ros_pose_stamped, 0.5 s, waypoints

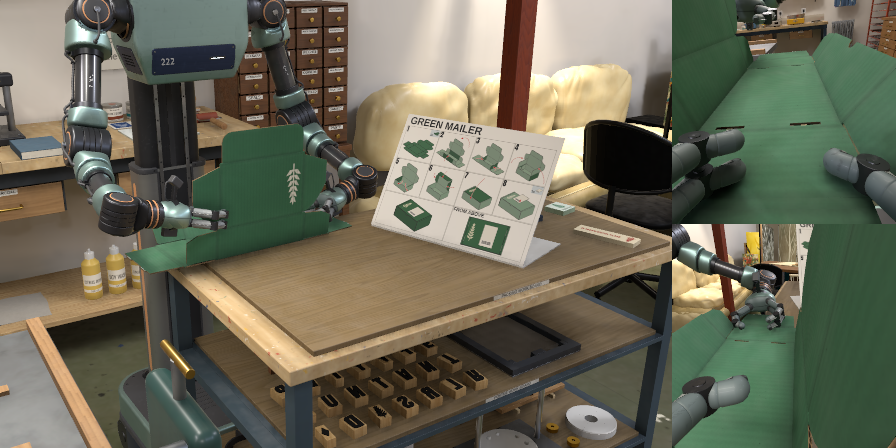R 488 -134 114, -8 97 -23, 99 10 7, 45, tips 0 -32 129, 12 31 131, -12 30 131. L 396 130 27, 8 -97 -25, -99 -5 -15, 54, tips 0 36 134, 12 -35 135, -12 -34 135. Base. Camera 1881 -805 636, -77 55 -33, 58 82 0
right_pose: {position: {x: 0.4880, y: -0.1337, z: 0.1145}, orientation: {x: -0.508, y: -0.596, z: -0.438, w: 0.442}}
right_gripper: {position: 0.0453}
right_thumb: {thumb_x: 0.0000, thumb_y: -0.0316, thumb_z: 0.1292}
right_index: {index_x: 0.0115, index_y: 0.0312, index_z: 0.1307}
right_middle: {middle_x: -0.0115, middle_y: 0.0303, middle_z: 0.1307}
left_pose: {position: {x: 0.3962, y: 0.1305, z: 0.0267}, orientation: {x: 0.539, y: -0.576, z: 0.483, w: 0.380}}
left_gripper: {position: 0.0540}
left_thumb: {thumb_x: 0.0000, thumb_y: 0.0363, thumb_z: 0.1339}
left_index: {index_x: 0.0115, index_y: -0.0352, index_z: 0.1353}
left_middle: {middle_x: -0.0115, middle_y: -0.0343, middle_z: 0.1349}
base: {forward: 0.0000, left: 0.0000, turn_left: 0.000}

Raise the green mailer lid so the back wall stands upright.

right_pose: {position: {x: 0.4825, y: -0.1347, z: 0.1105}, orientation: {x: -0.485, y: -0.618, z: -0.451, w: 0.423}}
right_gripper: {position: 0.0441}
right_thumb: {thumb_x: 0.0000, thumb_y: -0.0314, thumb_z: 0.1296}
right_index: {index_x: 0.0115, index_y: 0.0286, index_z: 0.1305}
right_middle: {middle_x: -0.0115, middle_y: 0.0303, middle_z: 0.1310}
left_pose: {position: {x: 0.3952, y: 0.1308, z: 0.0147}, orientation: {x: 0.547, y: -0.573, z: 0.474, w: 0.384}}
left_gripper: {position: 0.0580}
left_thumb: {thumb_x: 0.0000, thumb_y: 0.0374, thumb_z: 0.1349}
left_index: {index_x: 0.0115, index_y: -0.0350, index_z: 0.1354}
left_middle: {middle_x: -0.0115, middle_y: -0.0403, middle_z: 0.1381}
base: {forward: 0.0001, left: -0.0002, turn_left: -0.001}
